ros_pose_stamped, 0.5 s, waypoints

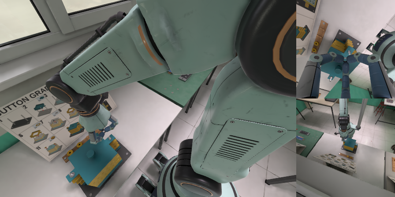R 285 102 193, 0 0 -100, -100 0 0, 10, tips 0 -13 133, 10 6 133, -12 7 134. Base. Camera 25 150 631, 41 -50 -77, -77 -63 0
pose: {position: {x: 0.2851, y: 0.1017, z: 0.1931}, orientation: {x: -0.707, y: 0.708, z: 0.000, w: 0.002}}
gripper: {position: 0.0096}
thumb: {thumb_x: 0.0000, thumb_y: -0.0133, thumb_z: 0.1325}
index: {index_x: 0.0097, index_y: 0.0056, index_z: 0.1328}
middle: {middle_x: -0.0119, middle_y: 0.0072, middle_z: 0.1335}
base: {forward: 0.0000, left: 0.0000, turn_left: 0.000}

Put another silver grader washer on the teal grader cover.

pose: {position: {x: 0.2701, y: 0.0983, z: 0.1680}, orientation: {x: -0.707, y: 0.708, z: 0.000, w: 0.002}}
gripper: {position: 0.0000}
thumb: {thumb_x: 0.0000, thumb_y: -0.0105, thumb_z: 0.1308}
index: {index_x: 0.0051, index_y: 0.0028, index_z: 0.1293}
middle: {middle_x: -0.0058, middle_y: 0.0043, middle_z: 0.1300}
base: {forward: 0.0000, left: 0.0001, turn_left: 0.000}
